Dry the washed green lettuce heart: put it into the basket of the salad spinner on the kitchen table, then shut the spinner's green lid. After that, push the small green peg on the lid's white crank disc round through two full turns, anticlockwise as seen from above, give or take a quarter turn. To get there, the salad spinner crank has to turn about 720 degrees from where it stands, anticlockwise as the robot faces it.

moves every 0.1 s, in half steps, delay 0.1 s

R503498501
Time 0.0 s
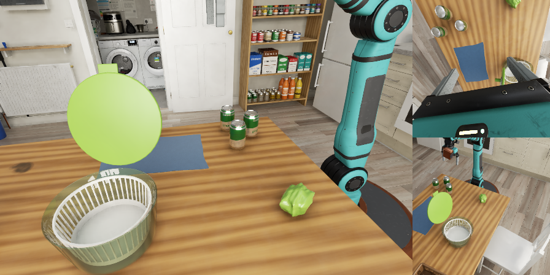C530 R508515419500600500518500402110

R509510496499498503500
R521528487498496505500
R540550476497492508500
R553568466494488511496
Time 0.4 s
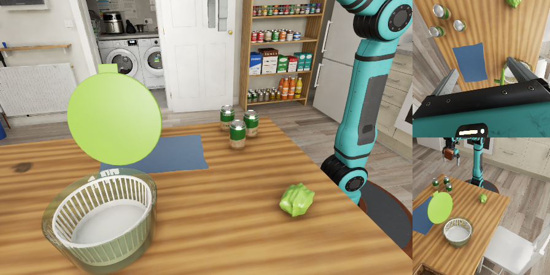C530 R510519418498600499520500402110

R560582461493484514500
R561588458493484514500
R561588458493486516500
R561588458491486514497
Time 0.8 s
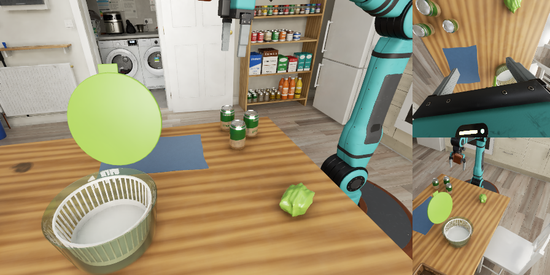C530 R521534411491599495529498404106

R564588460491484514500
R564588460491484514500
R563588458493484516500
R563586458493486516497
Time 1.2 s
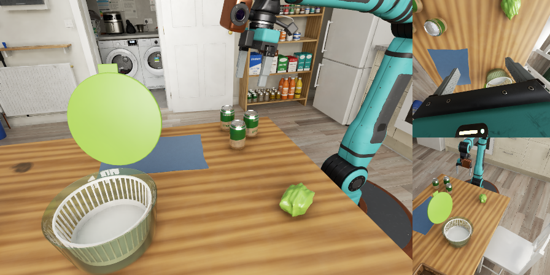C530 R532552403482598489539496408103

R563586458493484514500
R564586460491484514500
R564586460491484514500
R564586460491486514497
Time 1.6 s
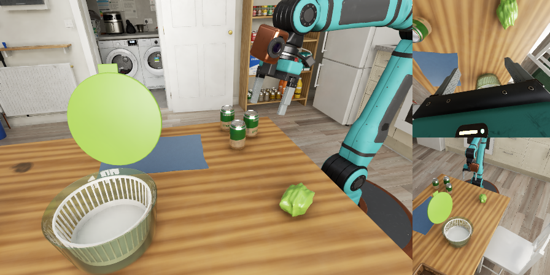C530 R543569395474595482549497413100

R563588458493484514500
R563588458493484514500
R563586458491484514500
R563586458490484513497
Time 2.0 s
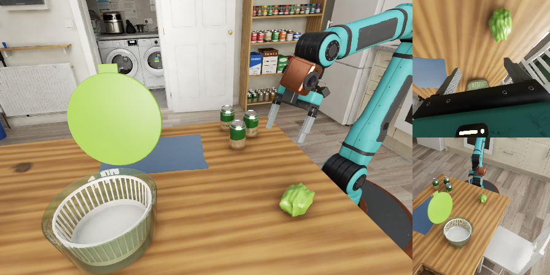C530 R555586387468591475557498418097

R563586458490484513500
R563586458492486512500
R556574463494488511500
R544558470495490509500
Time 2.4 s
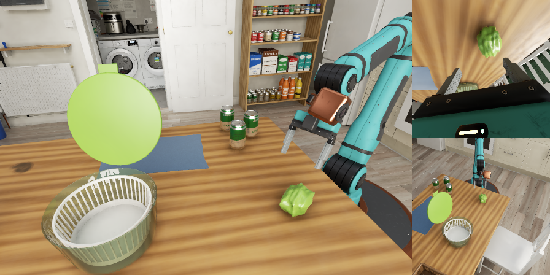C530 R567602379463587467565499424094

R527534481496492506500
R513514490
hold
hold
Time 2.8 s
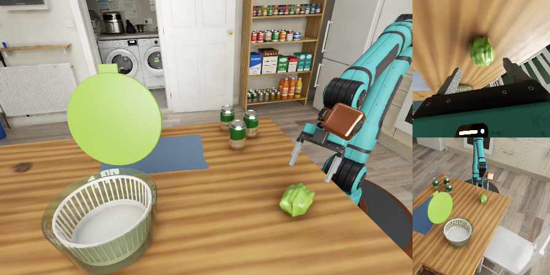C530 R571609376461585464568500427094

hold
R500500500
R497506497500500500496
R485536484
R474566472500502500496
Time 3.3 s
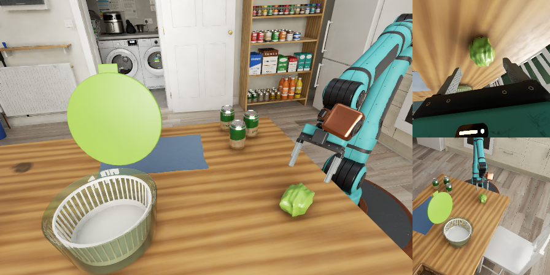C530 R571610376461585464568500427090

R465586462500502500496
R465584462
R473568470500500500497
R481548480
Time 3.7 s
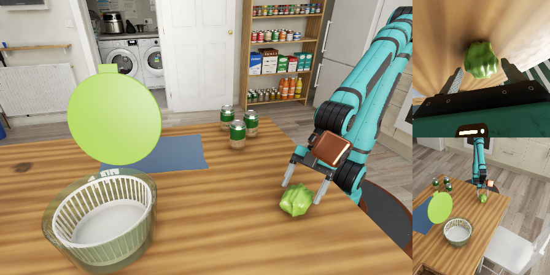C530 R564625369461585464568500426083

R492524490
hold
hold
R502498499500500500496
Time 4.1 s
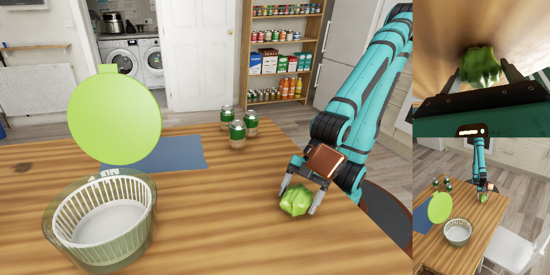C530 R563630367461585464568500426083

hold
R500498500500500500496
hold
R503498501500500500496
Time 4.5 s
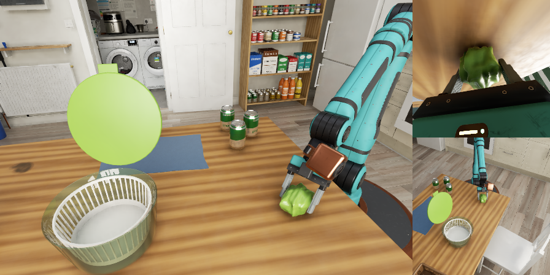C530 R563630367461585464568500426075

hold
R503498501500500500496
hold
R500498500500500500496
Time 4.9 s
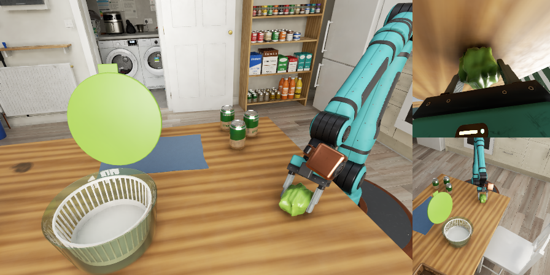C530 R563630367461585464568500426069

hold
R502498499500500500496
hold
R503498501498500501506
hold
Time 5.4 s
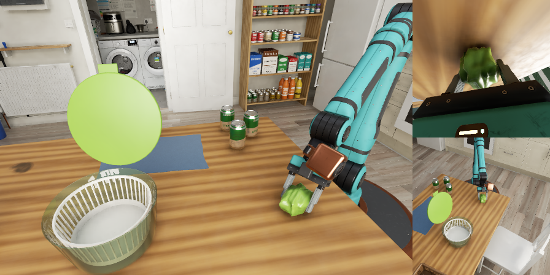C530 R563630367461585464568500426067

hold
R490476497500500500506
R477450496
R456424492
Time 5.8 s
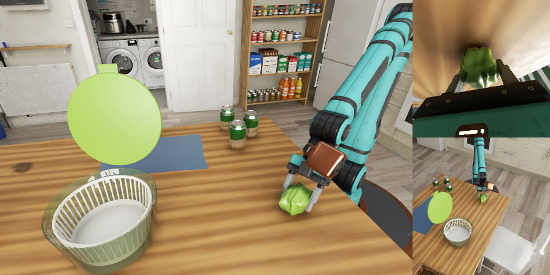C530 R562628367461585464568500426066

R437412488502502499500
R418414483
R406422481504500499500
R400430482
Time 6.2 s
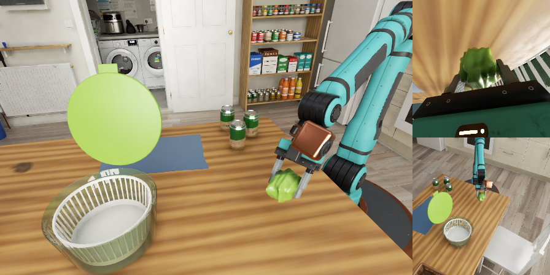C530 R549612364462586465567499426066

R398432482501500497500
R398432482501500497500
R398434482503500497500
R396438481503500497500
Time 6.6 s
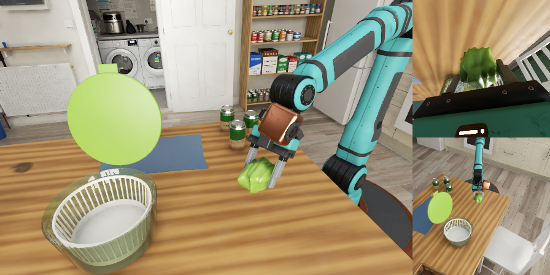C530 R530600361464587466568499426066

R393444480503500497500
R390452479505500496500
R389460480507502495500
R385470481506502493500
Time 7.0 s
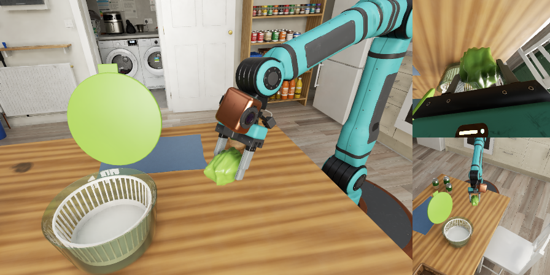C530 R509590357467589469568499426066

R383478482505500491500
R382488480507500491500
R384496480509500490500
R384500480509500490500
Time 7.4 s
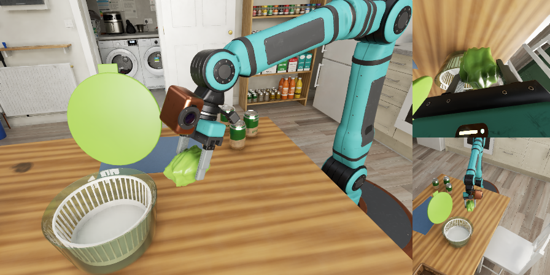C530 R487587353473592473567498426066

R383502482506500489500
R382502480506500489500
R382502480508500488500
R382502480508500488500
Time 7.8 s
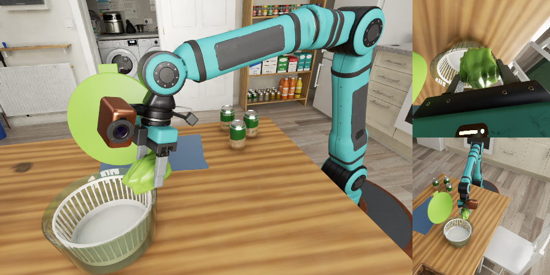C530 R464588349481596478567496426066

R387502482509500490500
R408502485506500493500
R434500490504500494500
R466496496
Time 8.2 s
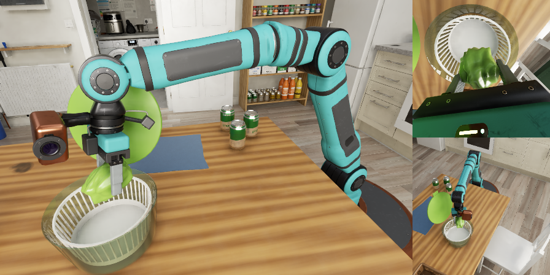C530 R444589345487598483567496426066

R487496501
hold
hold
hold
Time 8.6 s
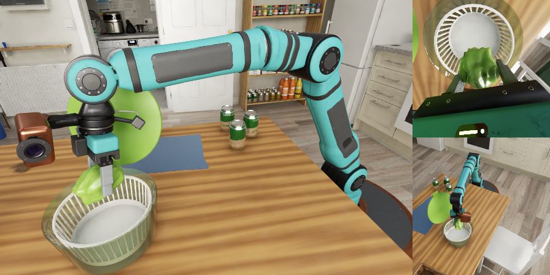C530 R441589344488598483567495426066

hold
hold
R501494504
R501492504
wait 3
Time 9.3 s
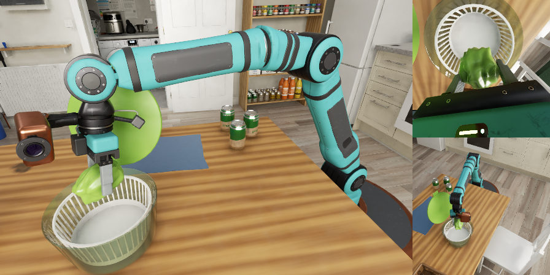C530 R441589345488598483567495426066

R497538503503500497500
R491578504506500493500
R486608503508500493500
R489604504506500493500
R495596504
